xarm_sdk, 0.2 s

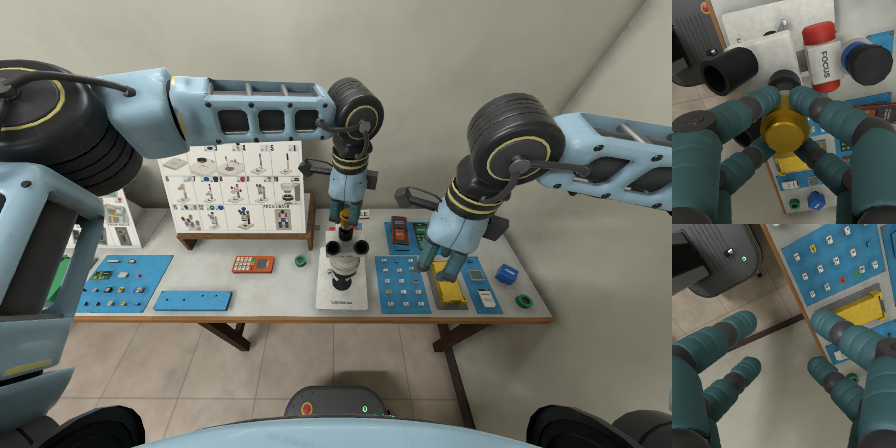R 333 -170 1126, 0 0 -100, 90 -44 0, 34, tips 19 -25 131, 19 25 131, -19 25 131, -19 -25 131. L 451 -25 1104, 2 0 -100, 97 -23 2, 4, tips 19 11 130, 19 -10 131, -19 -10 130, -19 12 131. Base. Head 0 50. Camera 131 -2 1462, 64 0 -77, 0 -100 0
right.set_servo_cartesian([333.5, -169.5, 1126.1, 179.8, 0.0, 64.1])
right.set_gripper_position(258)
right.move_thumb(18.5, -25.1, 130.9)
right.move_index(18.6, 25.0, 130.9)
right.move_middle(-18.6, 25.1, 131.0)
right.move_ring(-18.6, -25.0, 130.9)
left.set_servo_cartesian([451.0, -24.9, 1104.4, 178.7, -0.3, 77.0])
left.set_gripper_position(32)
left.move_thumb(19.1, 10.5, 130.3)
left.move_index(18.6, -9.9, 131.2)
left.move_middle(-18.6, -10.5, 130.4)
left.move_ring(-18.6, 11.6, 130.8)
base.move(0.0, 0.0, 0.0)
head.move(-0.1, 49.9)

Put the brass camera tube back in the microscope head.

right.set_gripper_position(257)
right.move_thumb(18.1, -24.7, 131.2)
right.move_index(18.6, 24.9, 130.9)
right.move_middle(-18.6, 24.4, 130.8)
right.move_ring(-18.6, -24.4, 130.7)
left.set_servo_cartesian([451.2, -24.8, 1098.9, 179.5, -1.2, 77.0])
left.set_gripper_position(0)
left.move_thumb(19.0, 6.3, 128.9)
left.move_index(18.6, -0.7, 127.6)
left.move_middle(-18.6, -3.2, 128.2)
left.move_ring(-18.6, 3.4, 127.6)
base.move(-0.1, 0.0, 0.0)
head.move(-0.2, 49.9)
